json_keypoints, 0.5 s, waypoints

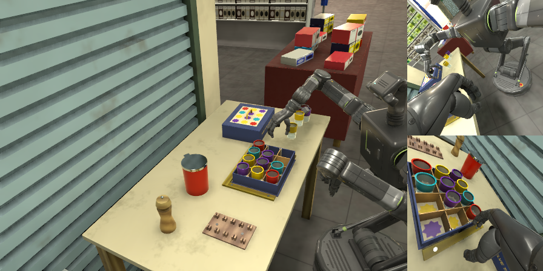R 477 -226 121, 2 0 -100, 99 15 2, 64, tips 15 7 125, 24 86 125, 6 86 125, -10 40 66, -22 39 60. L 402 297 191, 0 0 -100, 47 88 0, 10, tips 14 -35 124, 24 -59 125, 6 -59 125, -10 -40 66, -22 -39 60. Base. Camera 814 1123 970, 4 -85 -52, -100 1 -8
{"right": {"points": [474.5, -225.7, 240.9, 435.1, -232.4, 120.2, 518.3, -220.2, 121.7], "thumb": [14.7, 7.1, 124.6], "index": [23.9, 86.4, 125.4], "middle": [6.1, 86.2, 125.4], "ring": [-10.1, 40.1, 66.0], "little": [-21.7, 38.7, 59.6]}, "left": {"points": [401.6, 297.7, 311.1, 408.5, 310.2, 191.0, 394.7, 284.1, 191.1], "thumb": [14.4, -34.7, 124.4], "index": [23.9, -59.5, 125.5], "middle": [6.0, -59.1, 124.9], "ring": [-10.0, -39.9, 65.8], "little": [-21.5, -39.0, 59.6]}, "base": [0.0, 0.0, 0.000]}

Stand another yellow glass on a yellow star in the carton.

{"right": {"points": [363.2, -393.9, 241.0, 321.1, -393.6, 120.6, 407.5, -395.0, 121.4], "thumb": [14.8, 6.6, 124.6], "index": [23.9, 87.5, 125.4], "middle": [6.1, 87.9, 125.4], "ring": [-10.2, 40.1, 65.4], "little": [-21.5, 38.7, 59.7]}, "left": {"points": [400.8, 296.8, 312.3, 408.0, 309.6, 192.3, 394.0, 283.3, 192.3], "thumb": [14.5, -34.5, 124.4], "index": [23.9, -59.6, 125.4], "ring": [-10.0, -39.9, 65.9], "little": [-21.4, -39.0, 59.6]}}
